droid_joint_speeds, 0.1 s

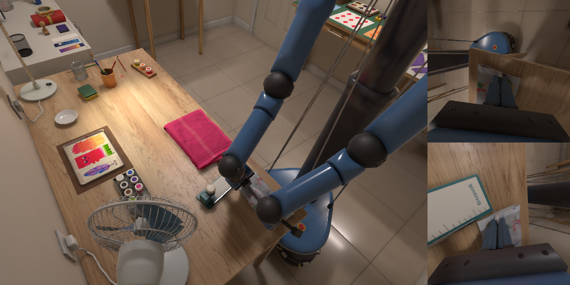R joints -19 25 42 9 -96 -72, 414 -65 779, -49 0 -87, -87 2 49, 7. L joints -13 22 48 6 -99 -79, 417 117 780, -49 0 -87, 87 -2 -49, 7. Torso joints 776. Base. Camera 876 264 1656, -42 -49 -76, -80 60 5

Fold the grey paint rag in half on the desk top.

[0.00, 0.00, 0.00, 0.00, 0.00, 0.00, 0.77, 0.00, 0.00, 0.00, 0.00, 0.00, 0.00, 0.77, 0.000, 0.000, 0.000, 0.00]
